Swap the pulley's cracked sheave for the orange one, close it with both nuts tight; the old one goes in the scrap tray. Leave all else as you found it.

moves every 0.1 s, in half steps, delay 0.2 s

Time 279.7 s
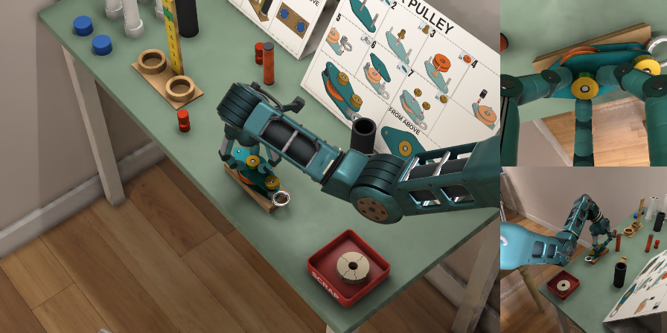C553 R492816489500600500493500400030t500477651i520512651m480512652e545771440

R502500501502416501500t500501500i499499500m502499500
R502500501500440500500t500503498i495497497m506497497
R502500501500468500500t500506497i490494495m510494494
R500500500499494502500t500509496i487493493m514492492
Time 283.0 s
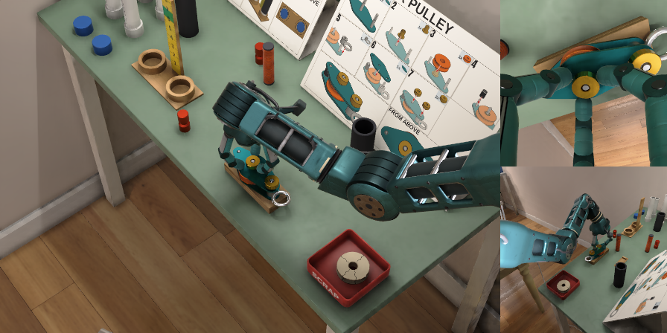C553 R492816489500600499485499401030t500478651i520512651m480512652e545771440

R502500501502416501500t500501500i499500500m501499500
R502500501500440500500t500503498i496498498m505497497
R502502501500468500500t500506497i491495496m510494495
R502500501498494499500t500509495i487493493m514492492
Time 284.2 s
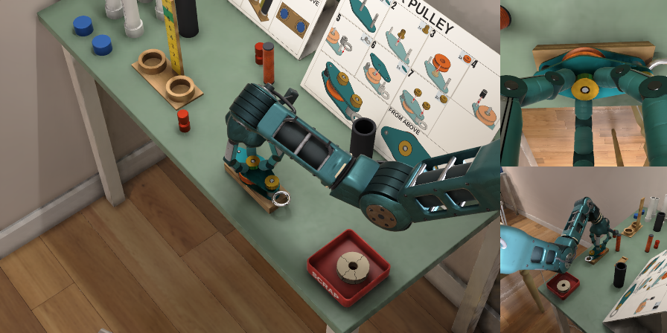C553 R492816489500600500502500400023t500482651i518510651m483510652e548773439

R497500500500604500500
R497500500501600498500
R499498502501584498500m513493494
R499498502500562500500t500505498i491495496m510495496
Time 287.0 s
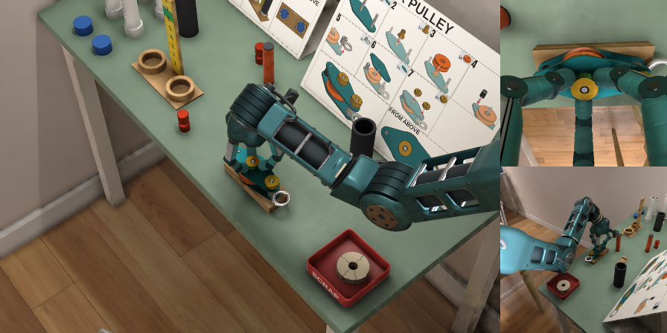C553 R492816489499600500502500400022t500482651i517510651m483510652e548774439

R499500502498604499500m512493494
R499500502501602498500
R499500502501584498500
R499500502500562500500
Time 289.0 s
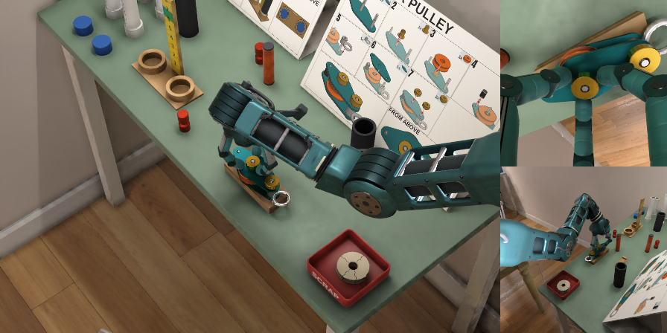C553 R492816489500600500475500403030t500477651i521512652m480512652e542768441

R500500500500400503500
R502500501500416503500t500501500i498499500m501500500
R502500501502438501500t500502499i496498498m504498498
R502500501500468500500t500506497i491495495m508495496
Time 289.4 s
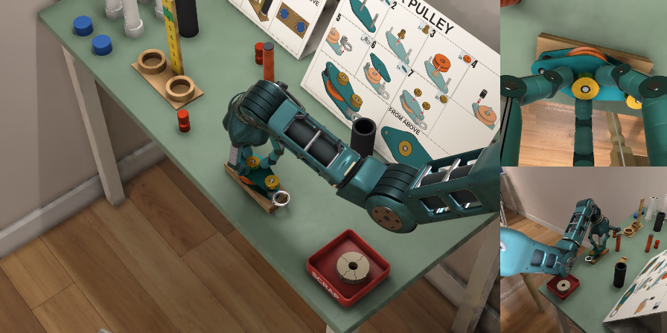C553 R492816489500600500545500411026t500479652i519511653m482510652e552776439

R502500501500494500500t500510496i487493493m514492493
R502500501500522500500t500506497i490494495m511494495
R501500498500546500500t500503499i492496497m509495496
R501500498498572499500
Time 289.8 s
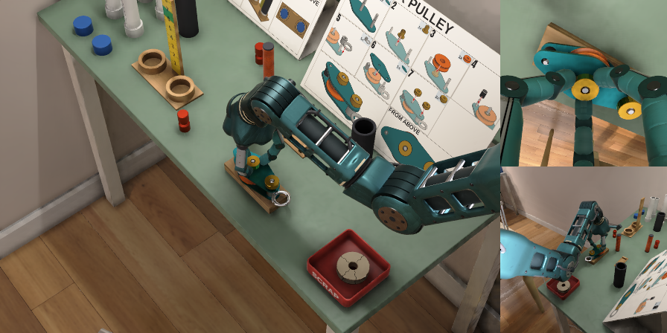C553 R492816490500600500560500420022t500483651i517510651m482510652e555778439

R500500500498592499500
R500500500500602500500t500505498i492496496m509495495
R500500500500604500500t500506497i491495495m511494494
R498500499500604500500i489494494m512493494
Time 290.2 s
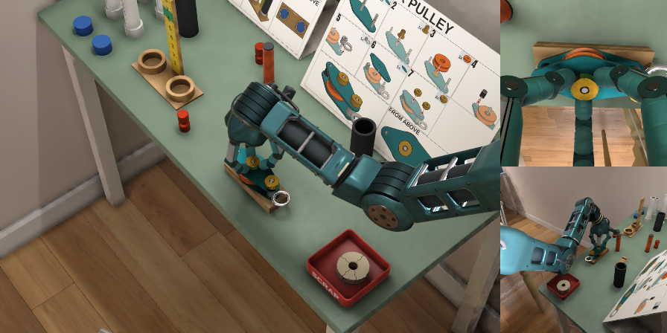C553 R492816489500600499511499401023t500482651i517510652m482510652e550775439

R497500500501604498500t500507497i488494494m513493494
R497500500501604498500
R497498500500602500500
R499498502500584500500m512494494
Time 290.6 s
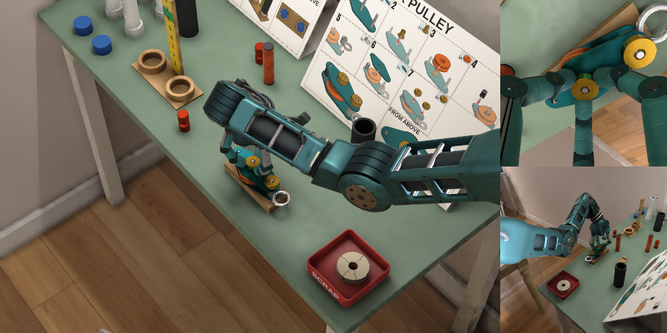C553 R492816489500600500441500419022t500482651i517510651m483510651e540765442

R499500502500560500500t500505498i491495496m509495496
R499500502499532502500t500502499i497498499m503498499
R499498502499506502500t500499500i501500500m499500500
R499500502499478502500t500499500m499501500
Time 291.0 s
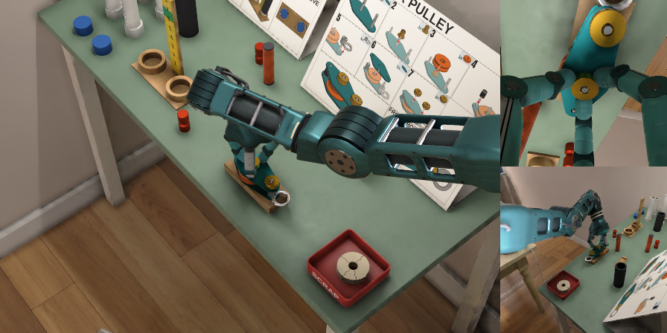C553 R492816489500600501408501461022t500482651i517510651m483510652e532751448

R497500500499456502500t500498500i501501500m498501500
R497500500500428500500t500498500m498501500
R500500500500408500500i501501500
R503502500500398500500i501500499
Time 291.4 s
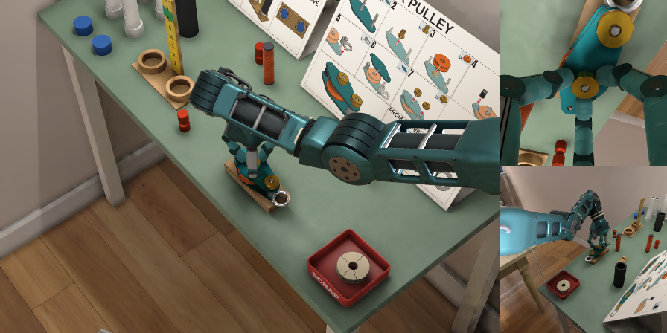C553 R492816490499600500417500444027t500479651i520511652m482511652e534754447

R503500500500396500500
R500500500500394500500
R500500500500396500500t500500501i499500501m501499501
R503502500502396501500t500503501i498499501m503498500
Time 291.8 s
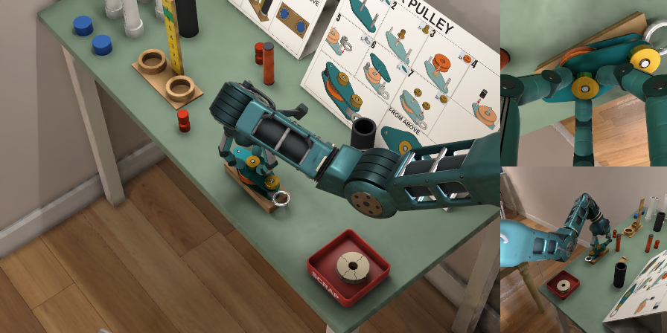C553 R492816489500600500475499403029t500478651i520512651m480511652e543768441

R503500500502400501500m503498500
R502500501502416501500i496498500
R500500503500438500500t500502499i497498499m504498499
R502500501500468500500t500506497i492496496m509495495
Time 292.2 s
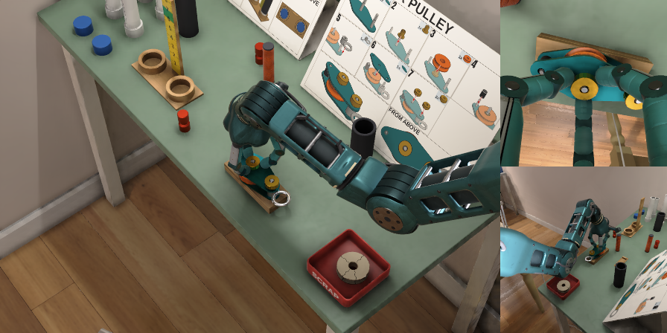C553 R492816489500600500545500411026t500480653i519511652m482511653e552777439

R503500500500494500500t500509495i488493493m514492492
R503500500498522499500m514492493
R500500500498544499500t500504498i493496497m509495496
R500500500498572499500
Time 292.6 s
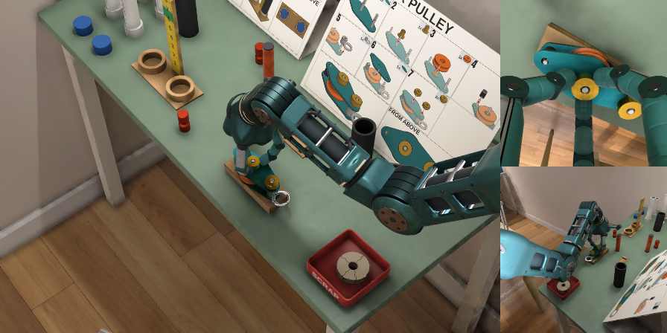C553 R492816489500600500560501420022t500483651i517510651m483510652e555778439

R501500498500592500500
R500500500500602500500t500505498m510494496
R500500500500604500500t500506498i491495496m511494495
R500500500501604498500t500507497i490494495m512493494
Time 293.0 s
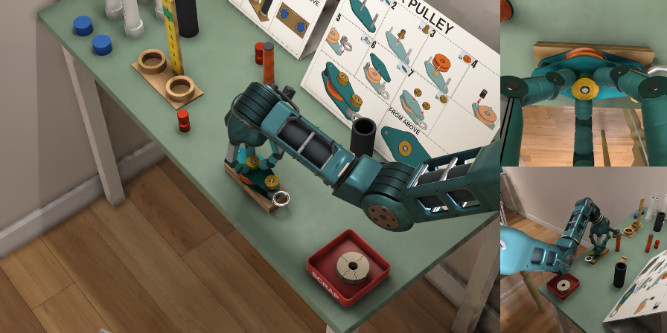C553 R492816489500600500511500401022t500482651i517510651m483510652e550775439

R498500499501604498500t500508496i489493494m513492493
R497500500500604500500
R497500500500600500500
R499498502500582500500m512493494
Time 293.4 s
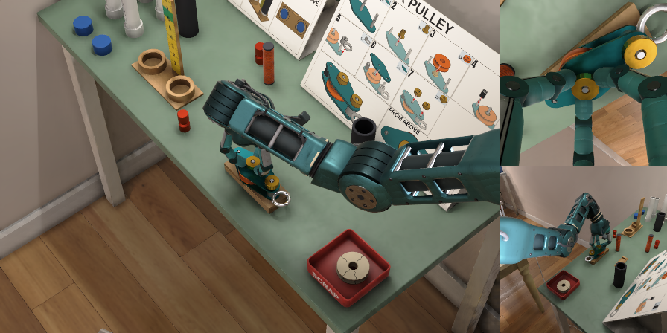C553 R492816489500600500441500419021t500483651i517510651m483510652e540765442

R499498502500560500500
R499498502500534500500
hold
R497500500499502502500
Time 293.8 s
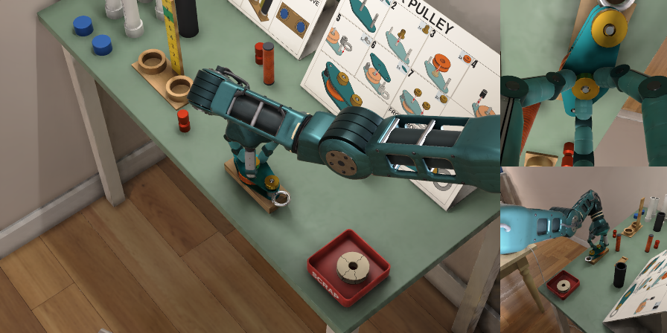C553 R492816489500600501408501460022t500483651i517510651m483510652e533752448

Rt500506498i491494496m510494496
Rt500507497i489493494m512493494
Rt500506498i491495496m509495496
R499500502500498500500t500502499i497498499m503498499
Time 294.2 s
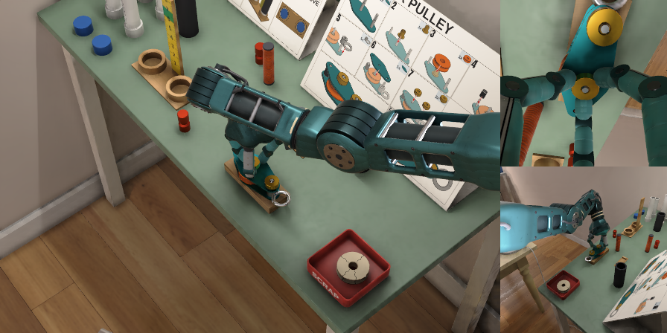C553 R492816489500600500407500462022t500482651i517510651m483510652e532749449

R499500502500492500500t500500499i501500500m499500500
R499500502500476500500t500499500m499501500
R497500500500456500500t500498500i501501500m498501500
R498500499500430500500t500498500i501501500m498501500
R501500498500408500500t500498500m498501500
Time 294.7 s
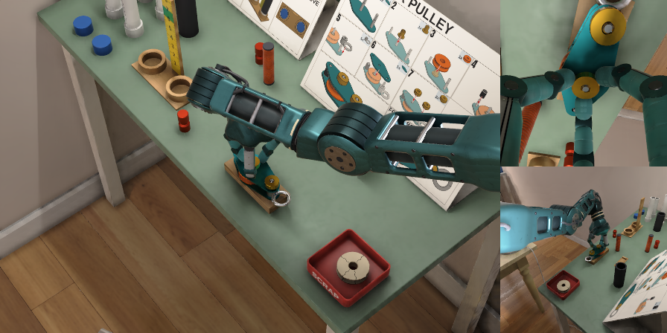C553 R492816490500600500410500456025t500481651i519511652m482510652e533751448

R503502500500398500500t500499499i501501499
R503500500500396500500
R503500500500396500500t500498500i501500500m498501500
R502500501500396500500t500499501i499500501m502499500
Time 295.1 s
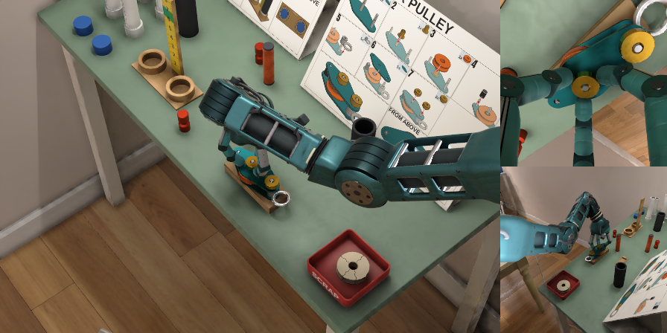C553 R492816489500600500450500413029t500479651i520512652m480511652e540765442

R502502501500398500500t500501501i498499501m504498500
R500500500502400501500t500502501i497498500
R502500501500418503500t500503501i496498500m500500501
R502500501499440502500t500499500i499499499m502499499
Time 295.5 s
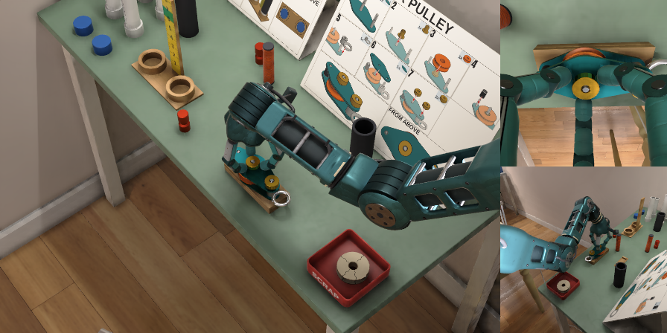C553 R492816490500600500522499402029t500478652i521512652m481511652e550775439

R502500501500468500500t500502499i495497498m507496497
R500500500500494500500t500506497i490494495m512493494
R500500500500522500500t500509496i488493494m514492493
R502500501500544500500
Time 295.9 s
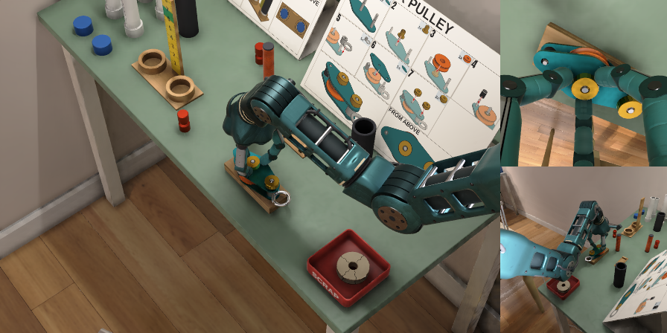C553 R492816490500600500562500422026t500479652i518511652m482511653e554778439

R500500500500572500500t500502499i493496497m509495496
R500500500500592500500
R500500500500602500500t500503498i492496496m510494495
R500500500500604500500t500505498i491495496m511494495
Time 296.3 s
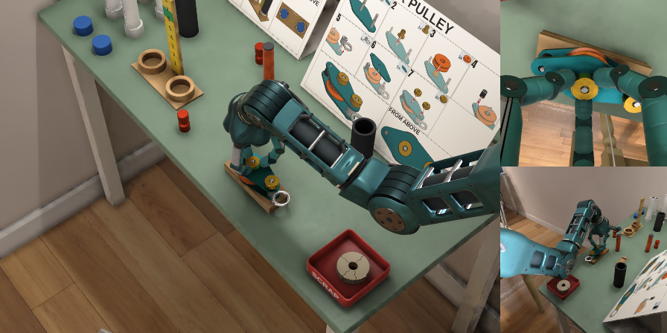C553 R492816489500600500537500407022t500482651i517510651m483510652e552777439

R499500502500606500500t500506498i490494495m512493494
R499500502500606500500i489494494m513493493
R499500502500604500500t500506497
R499500502498602499500
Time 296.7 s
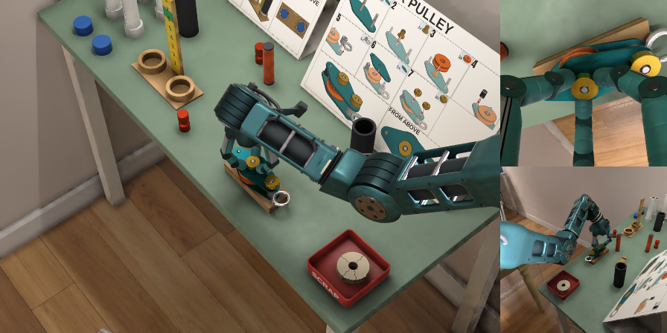C553 R492816489499600500465500406022t500482651i517510651m483510652e543769440

R499498502498584499500m512493494
R499498502500562500500t500504498i491495496m509495496
R499498502500532500500t500502500i497498499m503498499
R499498502500506500500t500499500i501500500m499500500
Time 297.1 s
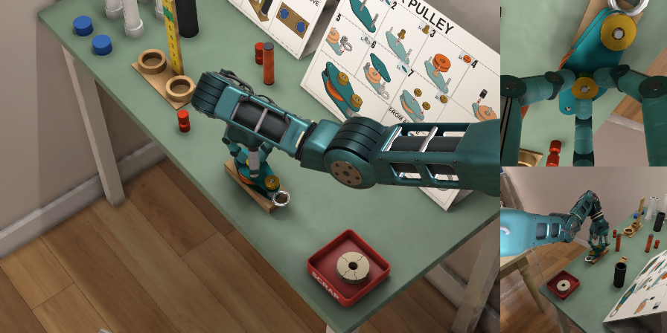C553 R492816489500600500414500450022t500482650i517510651m484509652e534754447

R499500502499478502500t500499500m499501500
R499500502499456502500t500498500i501501500m498501500
R498502499499428502500t500498500
R498502499500408500500i500500499
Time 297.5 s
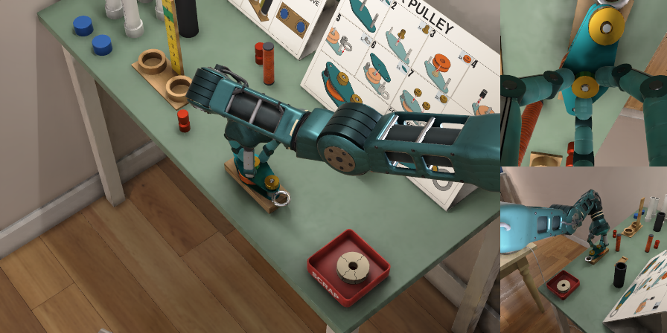C553 R492816490500600501410500457025t500480651i519511652m483510652e533751448

R501502498500396500500
R503500500500394500500m498501500
R503500500500396500500
R502500501500396500500t500499501i500500501m502499500
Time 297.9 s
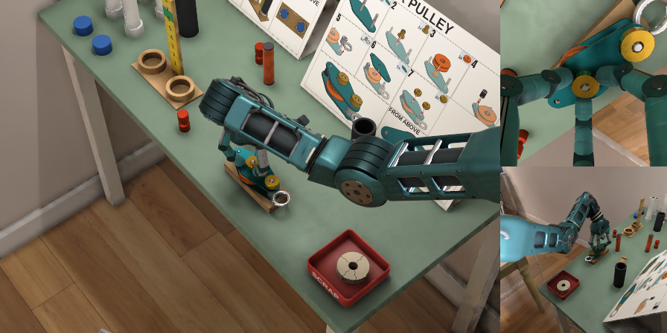C553 R492816489499600500449499414028t500478651i520512651m481511652e540765442

R502500501502396501500t500502501i499499501m504498500
R502500501502398501500t500502501i498499501
R500500500502416501500t500503501i497498501m499500500
R502500501500440500500t500499500i500500501m502499499
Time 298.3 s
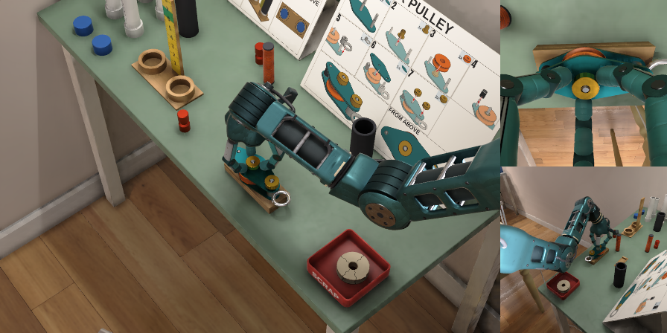C553 R492816490500600499521499402028t500478652i520512652m481511652e550775439

R503500500500468500500t500502499i496498498m506496497
R500500500500494500500t500506497i492495495m511493495
R500500500500522500500t500509496i488493494m515491493
R502500501497544500500t500506497i491495495m513493494
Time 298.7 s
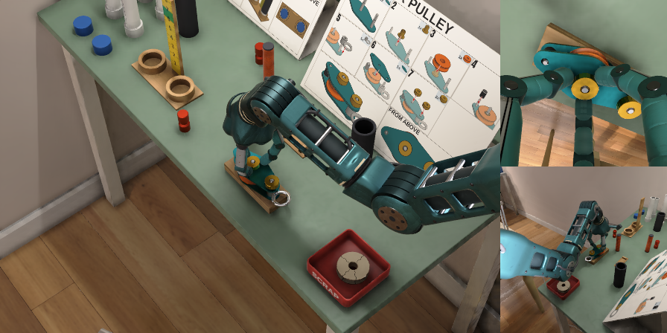C553 R492816490500600500562500422026t500480652i518511653m481511653e555778439

R502500501497572500500t500504498i493496496m510494495
R500500500500592500500i493496497
R500500500501604498500
R500500500501604498500t500506498i491495496m512493494
